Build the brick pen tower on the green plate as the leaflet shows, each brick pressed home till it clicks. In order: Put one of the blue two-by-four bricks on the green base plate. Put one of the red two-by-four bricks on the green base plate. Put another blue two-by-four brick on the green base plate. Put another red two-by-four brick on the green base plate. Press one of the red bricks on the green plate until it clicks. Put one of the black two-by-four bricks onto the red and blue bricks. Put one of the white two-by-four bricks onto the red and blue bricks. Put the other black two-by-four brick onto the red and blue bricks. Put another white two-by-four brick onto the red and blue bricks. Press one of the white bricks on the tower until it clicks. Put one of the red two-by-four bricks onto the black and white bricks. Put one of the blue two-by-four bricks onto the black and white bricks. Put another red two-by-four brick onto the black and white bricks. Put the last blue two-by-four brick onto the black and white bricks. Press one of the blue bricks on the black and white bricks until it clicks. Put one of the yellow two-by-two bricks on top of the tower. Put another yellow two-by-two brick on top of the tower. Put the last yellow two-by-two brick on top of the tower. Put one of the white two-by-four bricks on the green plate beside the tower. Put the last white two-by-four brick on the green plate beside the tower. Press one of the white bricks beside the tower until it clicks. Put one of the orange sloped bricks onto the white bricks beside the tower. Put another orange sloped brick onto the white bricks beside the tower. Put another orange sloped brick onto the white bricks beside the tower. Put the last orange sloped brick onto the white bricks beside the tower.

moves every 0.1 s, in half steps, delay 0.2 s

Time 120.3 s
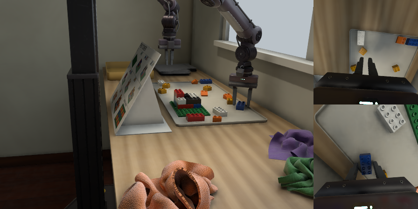C517 R590593562499600500407499537045e546481520 L516566653500600500598500517013e470448687

R499498498500500500460
R497498497500500500460
hold
R497496495500500500467
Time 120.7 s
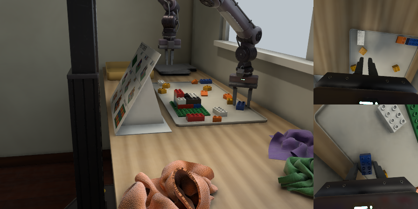C517 R590593562499600500407499536040e545481520 L516566653500600500598500517013e470448687

hold
hold
hold
hold
hold
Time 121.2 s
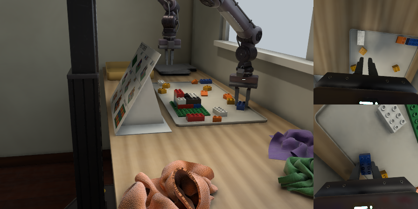C517 R590593562499600500407499536030e545481520 L516566653500600500598500517013e470448687

hold
hold
R495498496
hold
R495496496
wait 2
R497498497
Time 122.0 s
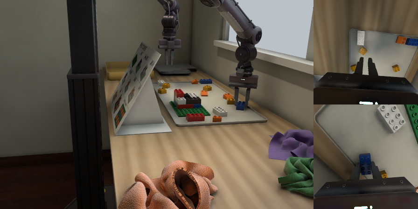C517 R590593562499600500407499536030e546481520 L516566653500600500598500517013e470448687

R497496497
R492488498500496500500
R488476499500490500500
R472466503500472500500e522474465
R457460507500454500500e523468461
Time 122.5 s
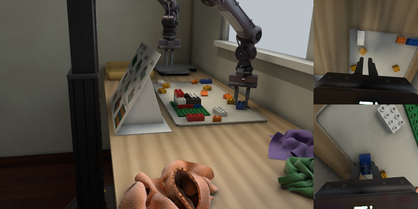C517 R589592562499600500406499535030e546480518 L516566653500600500598500517013e470448687

R442462509500440500500e520470466
R437466511500432500500e516472480
R435472511500430500500e513474489
R434476513499430502500e509476496
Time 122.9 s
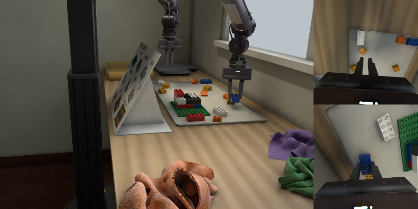C517 R581585564500600500400500503030e551474509 L516565653500600500598500517013e470448687

R436480513499430502500e507478504
R436482513500430500500e508476508
R435482511500430500500e507476512
R437482511500432500500e506478516
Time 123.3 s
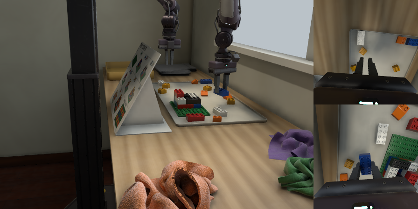C517 R567579567500600499413499451030e554468507 L516566653500600500598500517013e470448687

R436484513500432500500e504478522
R434486513500430500500e503478528
R439486512499432502500
R441490511499436502500
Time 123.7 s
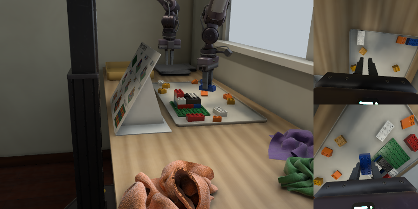C517 R552576570500600499451500413030e556463510 L516566653499600500598501517013e470448687

R448494508500444500500
R459500507502456501500
R474504505502472501500
R485506500500484500500
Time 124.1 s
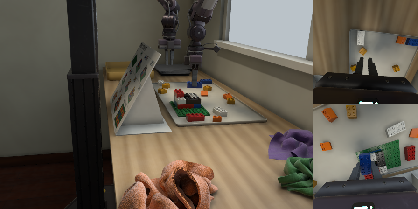C517 R539574573500600499498499400030e555460516 L516566653500600500598500517013e470448687

R492504500
R496502499
hold
hold
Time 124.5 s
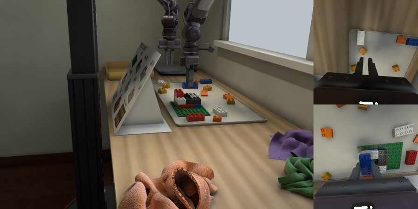C517 R536575574500600499513499401030e555460519 L516566653500600500598500517013e470448687

hold
R499498498
R501498498
hold
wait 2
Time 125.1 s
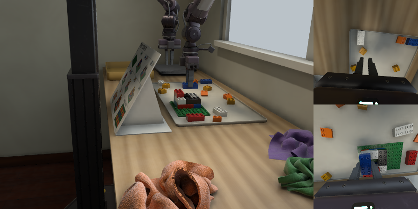C517 R536575574500600499513499401030e555460519 L516566653500600500598500517013e470448687

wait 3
R499502498500498500500
R499506498
R499512498
R499518498
R496518499
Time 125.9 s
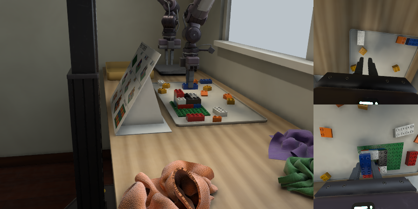C517 R536576574500600499514499401030e555460519 L516566653500600500598500517013e470448687

R494514498
R497508497
R497506497
R498508499
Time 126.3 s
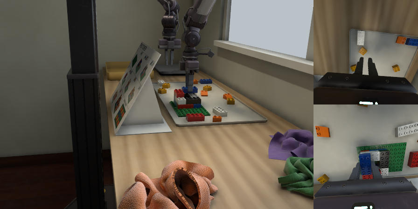C517 R536580574500600499514499401030e554463520 L516566653500600500598500517013e470448687

R498510499
R499510498
R499516498
R499520498
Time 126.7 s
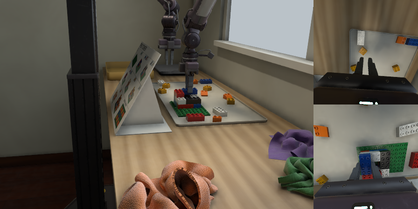C517 R535581574500600499514499401030e553464520 L516565653500600500598500517013e470448687

R499524498
hold
hold
hold
